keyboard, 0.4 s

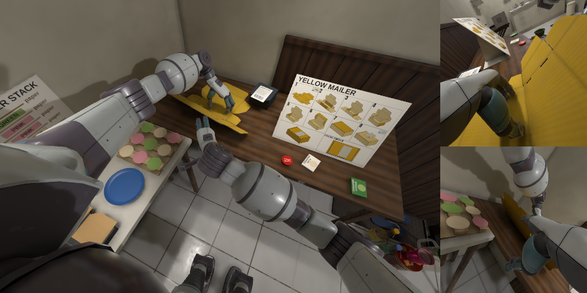R -61 637 411, -4 97 25, -15 -26 95, 119, tips 22 28 153, 37 177 120, 6 188 126. L -7 694 700, -7 99 -13, -94 -2 35, 75, tips 22 -10 153, 30 -105 154, 6 -106 154. Base. Camera 1521, 0 84 55, 100 0 0

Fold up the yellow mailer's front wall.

R> d23 r30 w31 middle -1 -6 10 L> z3
